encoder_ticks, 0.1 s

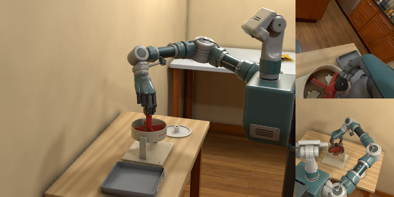R joints 106 17 -98 75 141 -82 -78, 496 74 191, 0 0 -100, -67 74 0, 31, tips 15 24 124, 24 70 126, 6 70 126, -10 41 64, -22 40 58. Torso joints 572. Base. Camera -152 1510 826, 39 -85 -35, -91 -41 0
3250,2247,933,2901,3649,1116,1164,31,15,24,124,24,70,126,6,70,126,-10,41,64,-22,40,58,572,0,0,2048

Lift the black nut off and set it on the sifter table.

3312,2336,872,3058,3606,1359,1455,31,14,24,124,24,70,126,6,69,125,-10,41,66,-21,40,59,572,0,0,2048
